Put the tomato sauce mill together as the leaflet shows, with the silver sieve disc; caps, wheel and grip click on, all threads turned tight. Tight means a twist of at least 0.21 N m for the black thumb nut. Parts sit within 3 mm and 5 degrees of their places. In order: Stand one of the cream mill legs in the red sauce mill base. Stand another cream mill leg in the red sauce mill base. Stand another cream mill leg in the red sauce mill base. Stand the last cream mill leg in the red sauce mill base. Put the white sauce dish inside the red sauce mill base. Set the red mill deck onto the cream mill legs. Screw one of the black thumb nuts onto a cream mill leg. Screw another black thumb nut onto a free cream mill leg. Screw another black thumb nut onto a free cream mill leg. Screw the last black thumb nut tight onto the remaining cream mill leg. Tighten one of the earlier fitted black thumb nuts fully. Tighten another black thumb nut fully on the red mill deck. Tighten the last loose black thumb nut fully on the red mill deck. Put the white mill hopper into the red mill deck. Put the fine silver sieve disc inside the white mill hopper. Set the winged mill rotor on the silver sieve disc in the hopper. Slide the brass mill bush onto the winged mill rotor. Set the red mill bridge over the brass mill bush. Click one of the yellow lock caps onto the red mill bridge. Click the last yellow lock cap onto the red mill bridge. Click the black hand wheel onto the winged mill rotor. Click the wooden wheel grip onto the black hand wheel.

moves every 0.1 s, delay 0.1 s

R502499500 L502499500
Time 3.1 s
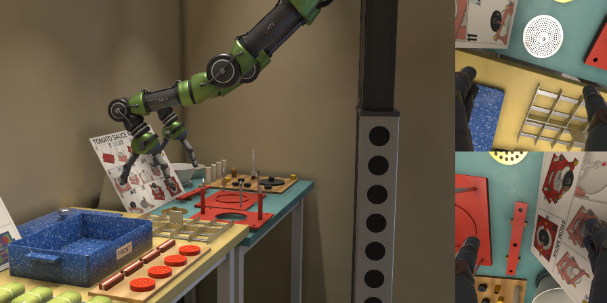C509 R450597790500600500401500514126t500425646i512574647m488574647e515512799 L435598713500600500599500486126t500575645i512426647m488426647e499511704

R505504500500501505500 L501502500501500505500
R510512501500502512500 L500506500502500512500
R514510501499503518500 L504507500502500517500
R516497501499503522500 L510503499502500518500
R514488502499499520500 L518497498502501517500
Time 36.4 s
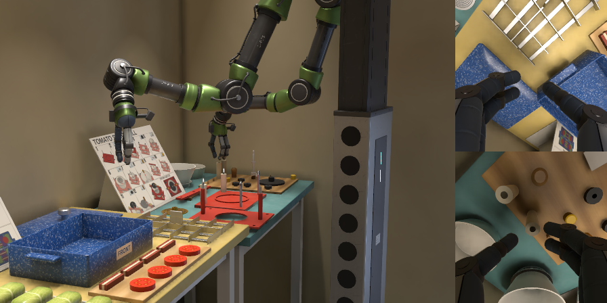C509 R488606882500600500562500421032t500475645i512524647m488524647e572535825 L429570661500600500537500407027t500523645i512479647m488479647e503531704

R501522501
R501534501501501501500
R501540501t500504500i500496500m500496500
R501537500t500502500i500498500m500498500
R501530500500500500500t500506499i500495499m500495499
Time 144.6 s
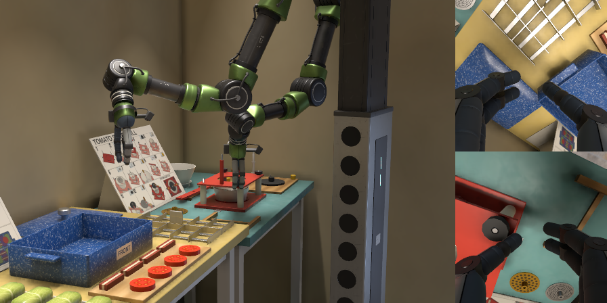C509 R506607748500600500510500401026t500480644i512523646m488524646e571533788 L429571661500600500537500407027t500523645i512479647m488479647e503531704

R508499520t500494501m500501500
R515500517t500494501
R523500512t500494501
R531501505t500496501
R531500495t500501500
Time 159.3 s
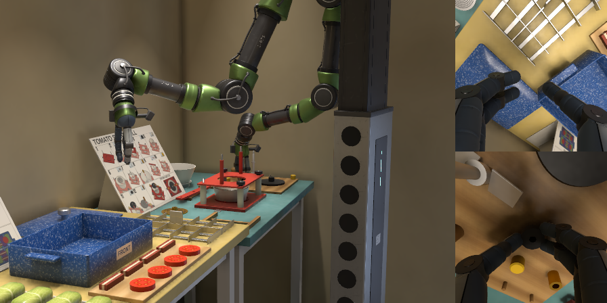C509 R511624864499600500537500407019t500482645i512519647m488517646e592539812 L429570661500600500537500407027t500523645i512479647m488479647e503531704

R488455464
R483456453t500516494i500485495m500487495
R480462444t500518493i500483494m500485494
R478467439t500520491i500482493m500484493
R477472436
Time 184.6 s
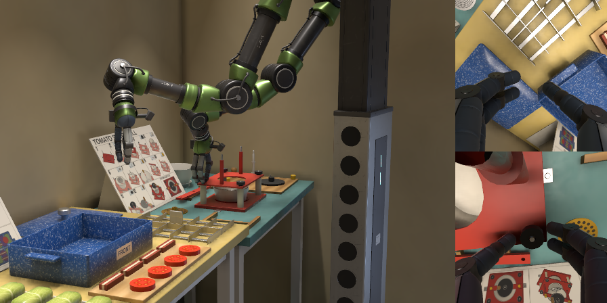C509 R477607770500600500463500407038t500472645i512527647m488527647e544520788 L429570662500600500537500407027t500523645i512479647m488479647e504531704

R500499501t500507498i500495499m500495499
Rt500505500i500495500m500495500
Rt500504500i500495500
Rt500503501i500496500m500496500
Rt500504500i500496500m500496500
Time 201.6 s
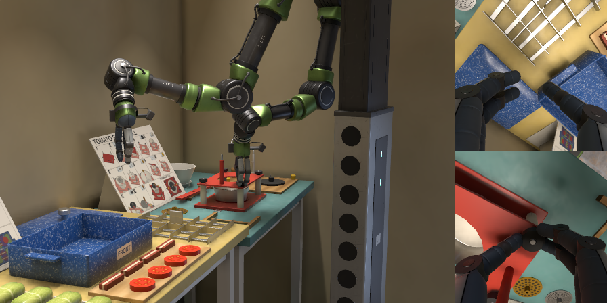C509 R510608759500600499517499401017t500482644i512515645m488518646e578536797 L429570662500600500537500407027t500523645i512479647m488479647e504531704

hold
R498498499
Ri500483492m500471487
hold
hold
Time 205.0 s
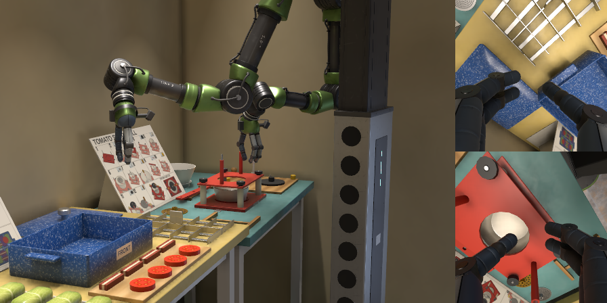C509 R520590786500600499563499422034t500474645i512525647m488525647e605538817 L429570662500600500537500407027t500523645i512479647m488479647e503531704

R524509560501483501500
R519517548501487501500
R514522533501491501500
R508526518501494500500
R504529508
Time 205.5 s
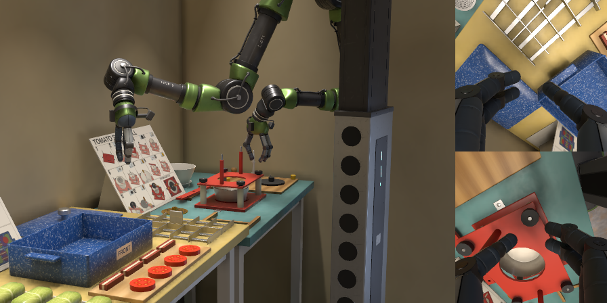C509 R526596804500600499576499435034t500474645i512525647m488525647e622534819 L429570662500600500537500407027t500523645i512479647m488479647e503531704

R502531502
R501530500
R501524500
R502515500
hold
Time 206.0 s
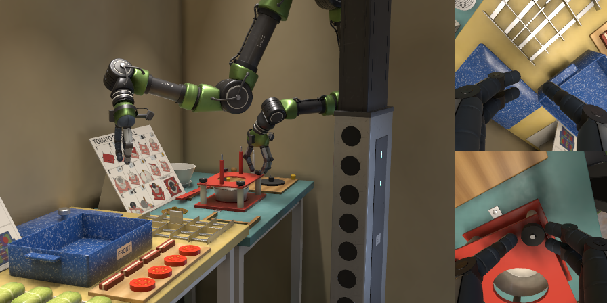C509 R526607805500600500577500436034t500474645i512525647m488525647e621535819 L429570662500600500537500407027t500523645i512479647m488479647e503531704

hold
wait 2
Rm500501500
Rt500503500i500496500m500496500
Rt500504500i500495500
Ri500495500
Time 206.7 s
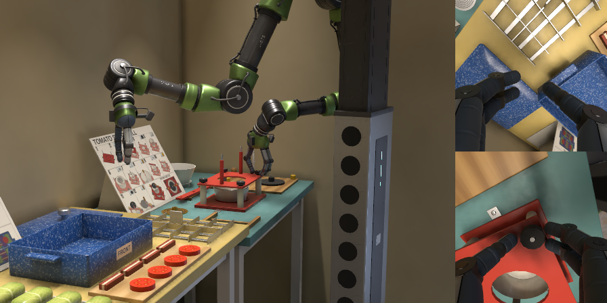C509 R527608805500600500577500436032t500475645i512524647m488524646e621535819 L429570662500600500537500407027t500523645i512479647m488479647e503531704

Rt500504500i500495500m500496500
Rt500504501i500495500m500496501
Ri500499500m500496501
Rt500499500m500495500
Rm500497500
Rt500513495i500488496m500490496
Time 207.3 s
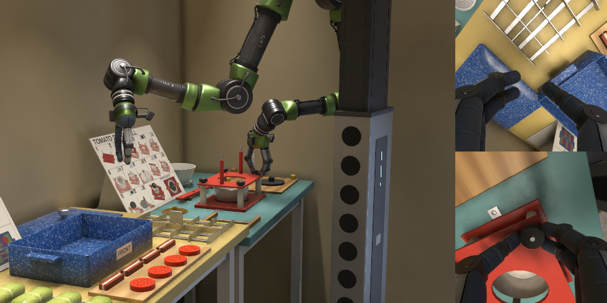C509 R527607805500600500577500436024t500478646i512520647m488519647e621535819 L429570661500600500537500407027t500523645i512479647m488479647e503531704

Rt500526489i500479492m500482493
R501501500500504500500t500533483i500473488m500474488
R502500500500523500500
R502500501499545500500
R503500501500562501500m500477489
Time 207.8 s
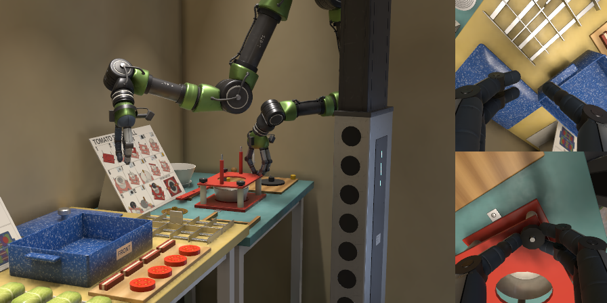C509 R527608805501600499569499427018t500482644i512518646m488516646e620535819 L429570662500600500537500407027t500523645i512479647m488479647e503531704

R502500501500567501500
R501500500501551501500
R499500499501531501500m500474488
Ri500479490
hold
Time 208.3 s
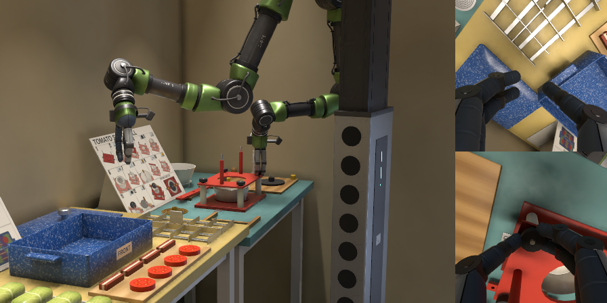C509 R528608805500600499508499400017t500482644i512515646m488518646e610537816 L429570662500600500537500407027t500523645i512479647m488479647e503531704

hold
hold
R499500500500524500500
R499500500500543500500
R499500500500543500500
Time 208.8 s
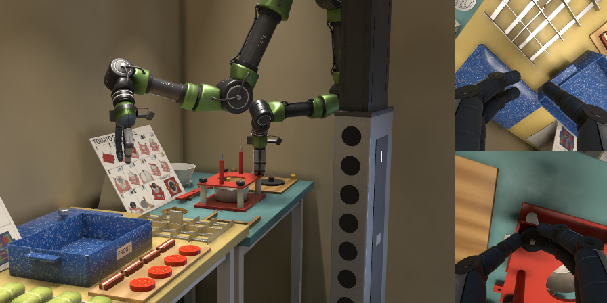C509 R528608805500600499496499400017t500482644i512515646m488518646e609538815 L429570662500600500537500407027t500523645i512479647m488479647e503531704

hold
hold
hold
hold
hold
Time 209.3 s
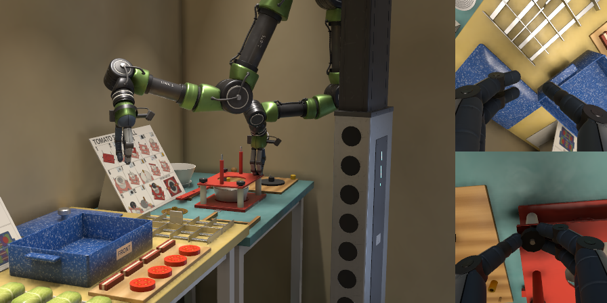C509 R528608805500600499467499406017t500482644i512515646m488518646e604538813 L429570662500600500537500407027t500523645i512479647m488479647e503531704

Rt500516494i500489496m500486495
Rt500499500i500499500m500499500
Rt500499500i500501500m500501500
Rt500498500i500503500m500503500
Rt500497500i500504500m500504500
Ri500505500m500504500
Rt500497499i500505500m500504500
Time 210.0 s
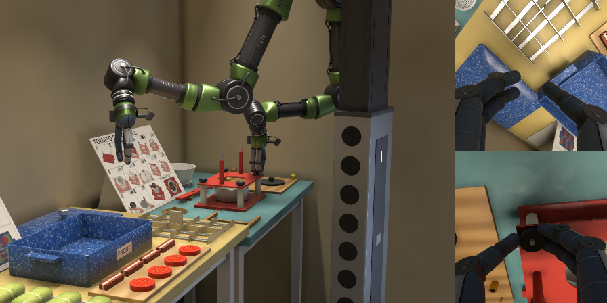C509 R528608805500600499466499406024t500478645i512517646m488520646e603538813 L429570661500600500537500407027t500523645i512479647m488479647e503531704

Rt500500499i500505501
Rt500501500m500503501
Ri500502500
Ri500502500
R502500500
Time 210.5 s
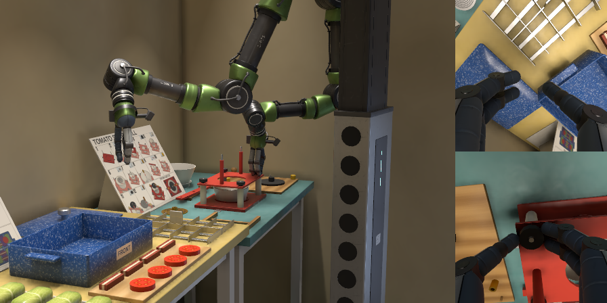C509 R527608805500600499465499406028t500477644i512522646m488524646e603538813 L429570662500600500537500407027t500523645i512479647m488479647e503531704

R502500500500488500500i500499500
R501500500500467500500
R501500500500446500500
R501500499500434500500m500501500
R501500500501441501500
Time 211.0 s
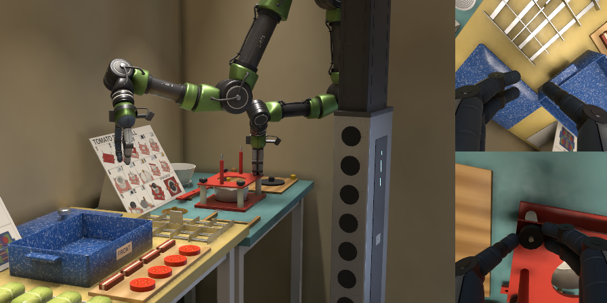C509 R527608805500600499511499401029t500477644i512521646m488524646e609537816 L429570661500600500537500407027t500523645i512479647m488479647e503531704

R501500500501461501500
Rt500503499m500500501
R498500498500492501500t500504499
Rt500505498
Rt500506498
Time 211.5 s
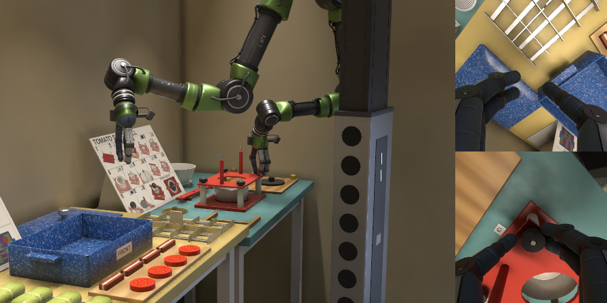C509 R527608806501600500543500410032t500473645i512521646m488523646e615536818 L429570662500600500537500407027t500523645i512479647m488479647e503531704

Rt500507498
Rt500508498
R497500496t500509498
R496500495t500502500i500498501m500497501
R495500494t500499500i500497501m500496501
hold
Ri500499500m500496500
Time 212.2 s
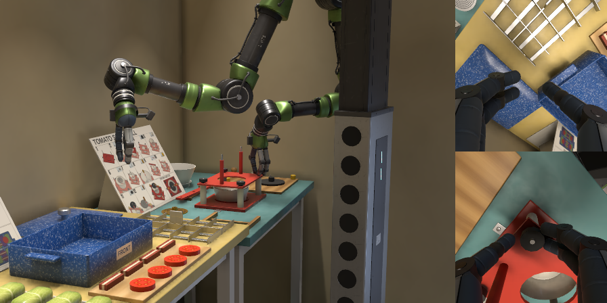C509 R527608805501600500543499410033t500470646i512520647m488521646e615536818 L429570662500600500537500407027t500523645i512479647m488479647e503531704

Rt500501500i500501500m500496501
Rt500501500m500496501
R497500498t500501500m500496501
Rm500495500
Rt500501500m500495500
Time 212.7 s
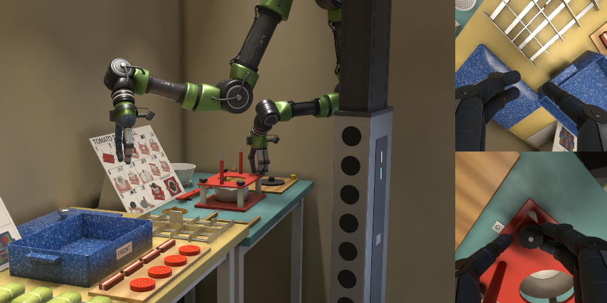C509 R527608805500600500544500410035t500466646i512520647m488516647e614536818 L429570662500600500537500407027t500523645i512479647m488479647e503531704

Ri500499500m500494500
Rt500514497i500490497m500491497
Rt500527491i500481493m500482492
R499501499500504501500t500537484i500474488m500475487
R499501499499523501500
R499500499499544501500m500476488
R500499501499561500500t500524489i500475489m500475488
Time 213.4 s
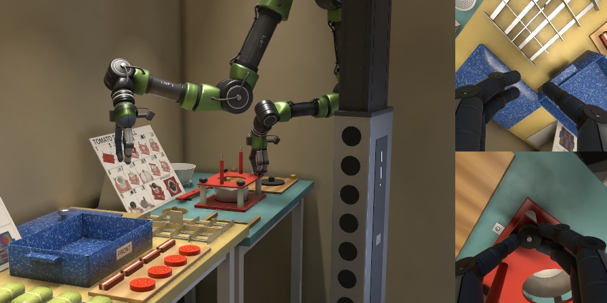C509 R526608804499600499526499403016t500479642i512516645m488509645e611537817 L429570661500600500537500407027t500523645i512479647m488479647e503531704

R501499501500567499500m500479490
R503499501501551499500i500474489m500486494
R504499500501531499500
Rt500525489i500473488m500495498
Rt500523490i500474488m500496497
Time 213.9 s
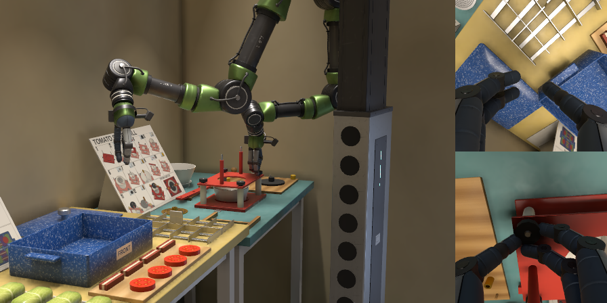C509 R525608805499600499467499406007t500480642i512516646m488493638e602538813 L428571662500600500537500407027t500523645i512479647m488479647e503531704

hold
Ri500475489m500497498
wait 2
Rt500512495i500487495
Rt500499500i500499500m500501500
Rt500499500i500501500m500502500
Rt500498500i500503500m500504500
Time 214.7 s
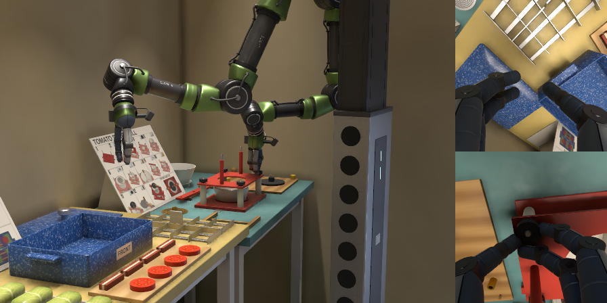C509 R525608805499600499465499406007t500479642i512517646m488490636e602538813 L429570662500600500537500407027t500523645i512479647m488479647e504531704

Rt500499500i500504500m500505502
Rt500499500i500504500m500506503
Rm500507503
Rm500508504
Rm500509504
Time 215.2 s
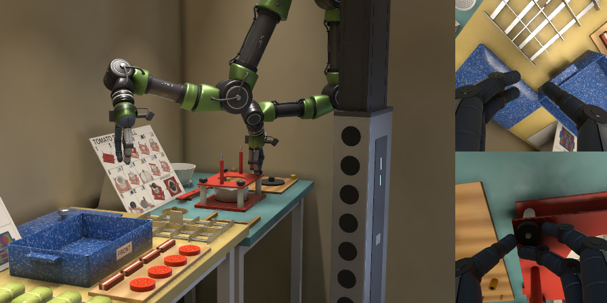C509 R525608805499600499464499407014t500475643i512521646m488491634e602538813 L429570662500600500537500407027t500523645i512479647m488479647e504531704

Rm500510505
Rm500511505
Rt500502500m500511506
Rt500504499m500512506
Rt500506499m500512507
Rm500513507
Rt500505499m500514507
Rt500505499m500514508
Rt500505499m500514508
Rt500505499m500514508
Rm500515509
Rt500506498
Rm500516509
hold
Rt500506498m500517510
Rt500507498
Rt500507497
Rm500518510
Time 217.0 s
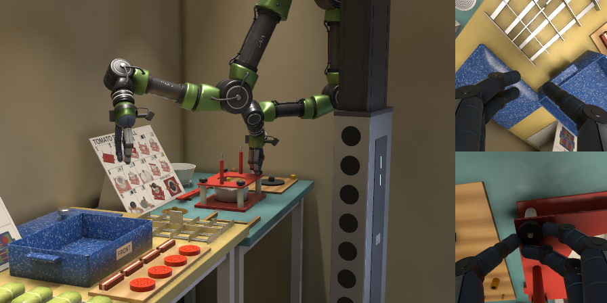C509 R526607806499600500464499407012t500480643i512522646m488495636e602538813 L429570662500600500537500407027t500523645i512479647m488479647e504531704

Rt500507497
Rm500518510
Rt500507497m500519510
Rt500508497
hold
hold
Rm500520511
hold
Rt500508496m500521511
hold
Rt500509496
Rm500521511
hold
Rm500522511
hold
Rt500509497
hold
hold
Rm500523511
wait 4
Rm500523511
hold
R503501495499495500500
R504501495499488500500m500524512
R504500494500481499500
R504500494500477499500m500523511
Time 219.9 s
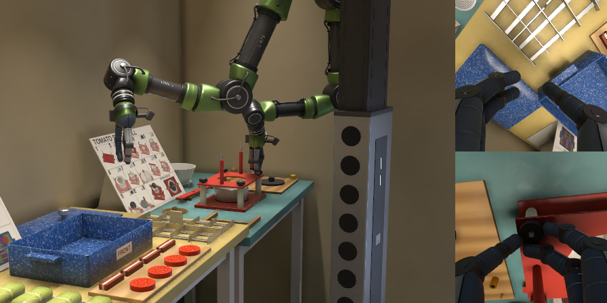C509 R526607806499600500467499406012t500481642i512522646m488497637e603538813 L429570662500600500537500407027t500523645i512479647m488479647e504531704

R504501494500475499500m500522510
R504501494499475499500i500498500m500521509
R505496495499479499500t500507498i500498499m500520508
R506486495499486499500t500505498m500519507
R503472498t500504499m500516506
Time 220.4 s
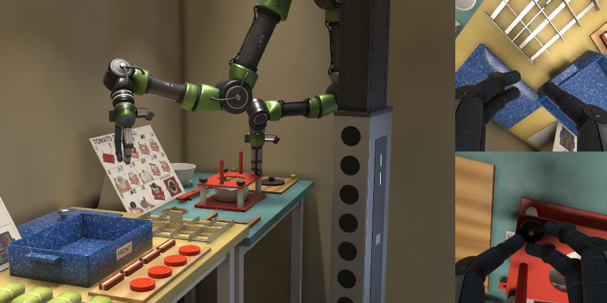C509 R525606805499600499500499400011t500485641i512522646m488505643e608538815 L429570662500600500537500407027t500523645i512479647m488479647e504531704

R496457502500497500500t500503499m500495497
R484448508t500495503i500503501m500495496
R472445513t500490505m500505499
R461449517500497500500t500489505i500503501m500512502
R453456520500492500500t500492503m500512503
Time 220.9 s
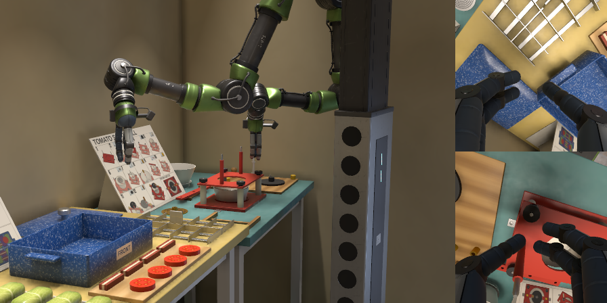C509 R521588806499600499504499400020t500481643i512523646m488513644e603538813 L429570661500600500537500407027t500523645i512479647m488479647e503531704

R451468521500486500500t500495501i500501500m500508502
R452483521501480500500i500501500m500505501
R458500519501477500500
R465516516501476501500
R473530512500476501500
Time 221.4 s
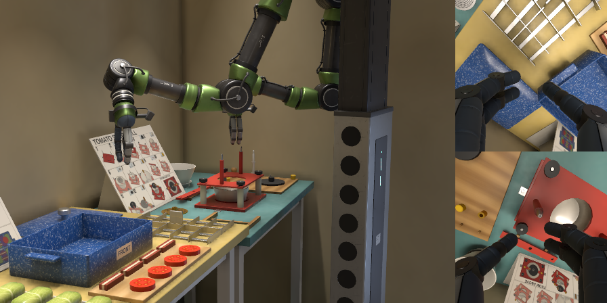C509 R503579813500600499523499403033t500474645i512525647m488524646e591539810 L429570661500600500537500407027t500523645i512479647m488479647e503531704

R481540509500476501500m500501500
R488543505500479501500
R494539503500483501500
R499535501500489501500
R501533500
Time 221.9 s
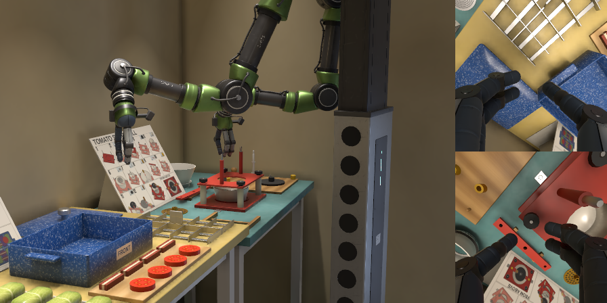C509 R494593817501600500552499414033t500474645i512525647m488525646e589538810 L429570662500600500537500407027t500523645i512479647m488479647e504531704

R501533499
R501531499
R501524499
R501515500
hold
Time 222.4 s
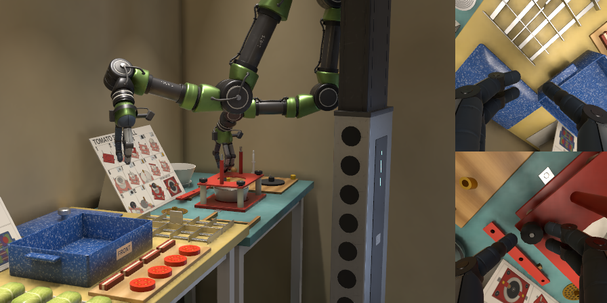C509 R494606817500600500556500417033t500474645i512525647m488525646e589538810 L429570662500600500537500407027t500523645i512479647m488479647e503531704

hold
hold
hold
hold
R502500501t500504500i500496500m500496500
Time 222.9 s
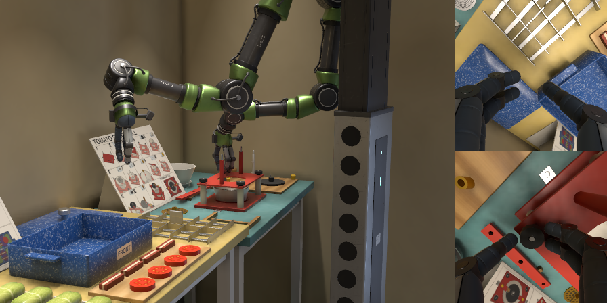C509 R494608817500600500556500417033t500474645i512525647m488525646e589538810 L429570661500600500537500407027t500523645i512479647m488479647e503531704

Ri500495500m500495500
Rt500504500
Rt500504500i500495500m500495500
Rt500504500i500495500m500495500
Rt500499500m500495500
Rt500501500i500499500m500499500
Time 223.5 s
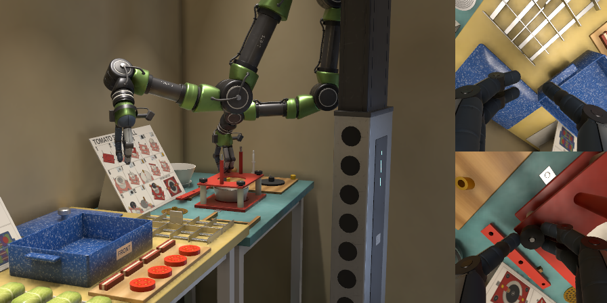C509 R494607817500600499556500417023t500479646i512520647m488519647e589538810 L429570661500600500537500407027t500523645i512479647m488479647e503531704

Rt500513496i500491497m500491497
Rt500526489i500482493m500483493
Rt500533482i500475488m500475488
R502499500500504501500t500529485i500476490m500478490
R503499500500523501500t500529484i500475489m500476489
R503499501500545500500t500530484i500474489m500476489
R503499501500563500500
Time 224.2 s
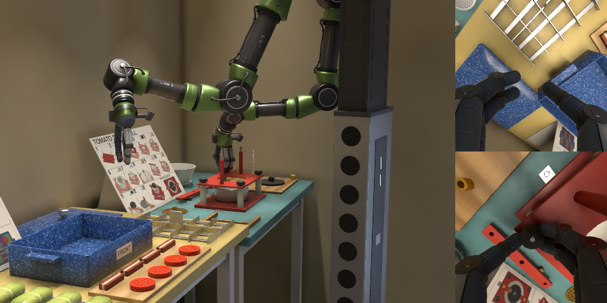C509 R494608817500600499551500414019t500482644i512518646m488516646e588538810 L429570662500600500537500407027t500523645i512479647m488479647e504531704

R503499501500567500500
R501499500501552501500
Ri500478490m500474488
hold
R499498501
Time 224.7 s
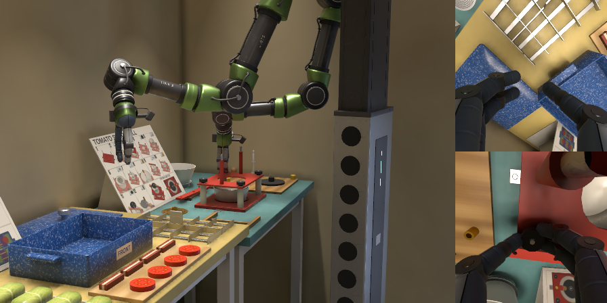C509 R495608817499600500481500402017t500482644i512515646m488517646e577537809 L429570661500600500537500407027t500523645i512479647m488479647e503531704

R499499501500503500500
hold
hold
hold
R499499501500524500500
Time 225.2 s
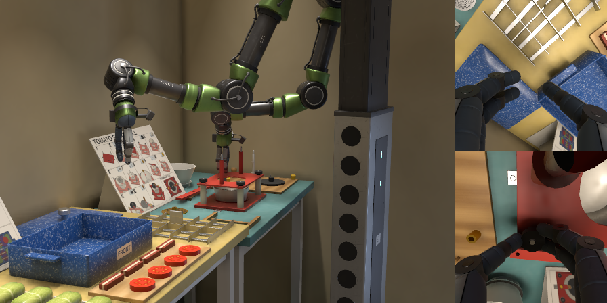C509 R495608817500600500479499402017t500482644i512515646m488518646e576537809 L429570661500600500537500407027t500523645i512479647m488479647e504531704

R500499501500544500500
R500499501500543500500
R499499501501528500500
hold
Ri500480491m500472487
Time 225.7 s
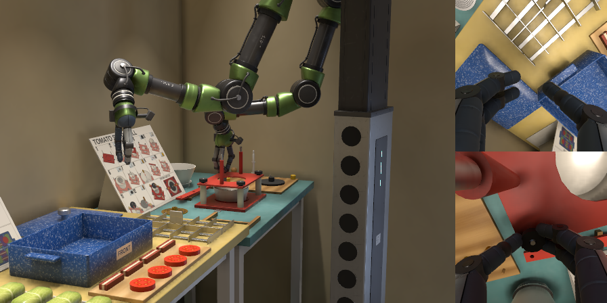C509 R495608817500600500444499417017t500482644i512514645m488518646e570535809 L429570661500600500537500407027t500523645i512479647m488479647e503531704

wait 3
Rt500516494i500490496m500485495
Rt500501500i500499500m500499500
Rt500498500i500501500m500501500
R499499502500503501500t500497500i500503500m500502500
R498499502t500497500i500504500m500503500
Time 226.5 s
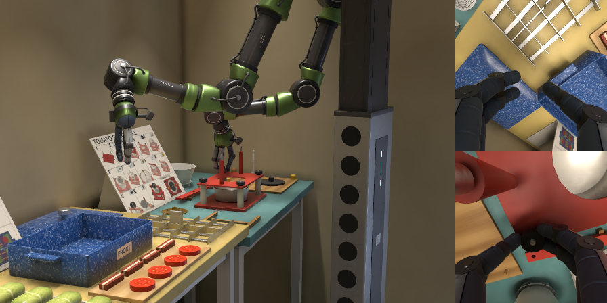C509 R495608817500600500442500419021t500479645i512515646m488520646e570535809 L429570661500600500537500407027t500523645i512479647m488479647e503531704

Rt500496500i500509500m500504500
Rt500496500i500510500m500504500
Ri500510500m500504500
Ri500505500m500502500
Rt500499501i500501501
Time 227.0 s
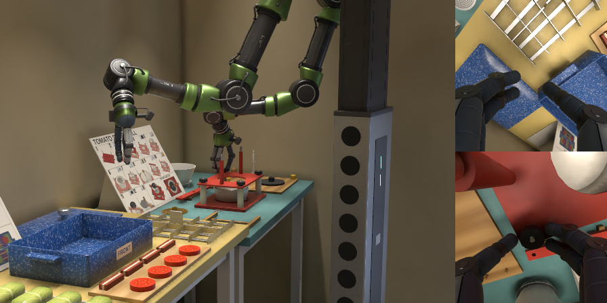C509 R494608818499600500440499420034t500475645i512527646m488525646e569535809 L429570662500600500537500407027t500523645i512479647m488479647e503531704

Ri500498501
hold
R501500500500488500500
R500500500500466500500
R500500500500446500500
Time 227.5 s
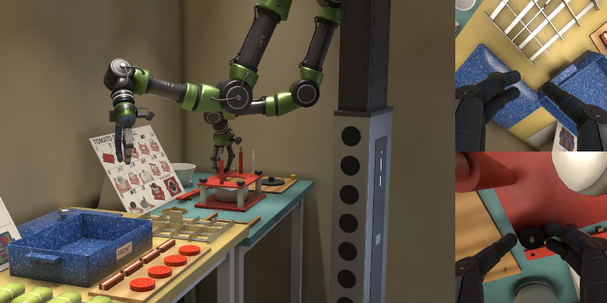C509 R494607817499600499450499413034t500474646i512525647m488525646e571535809 L429570662500600500537500407027t500523645i512479647m488479647e504531704

R501500500501434500500
R502499501501441500500
R502499501502461500500
R502499501501481501500
hold
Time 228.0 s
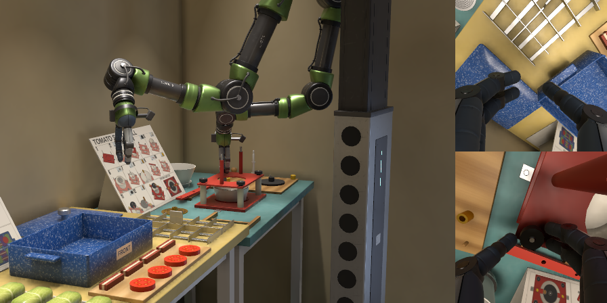C509 R494607817500600500515500401034t500474646i512525647m488525646e582538809 L429570661500600500537500407027t500523645i512479647m488479647e504531704

R501500500500498501500
hold
hold
hold
hold
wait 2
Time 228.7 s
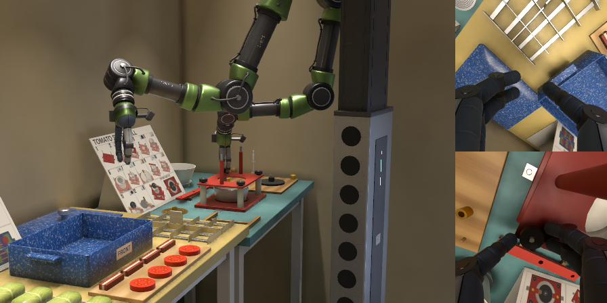C509 R494607817499600500517500401034t500474646i512525647m488525646e583538809 L429570661500600500537500407027t500523645i512479647m488479647e504531704

hold
R501500501
Rt500505500i500496500m500497501
Ri500495500m500496501
Rt500506500i500495500m500495500
Rt500506500i500495500m500494500
Rt500501500i500494500m500494500
R501501500i500499500m500494500
Rm500494499
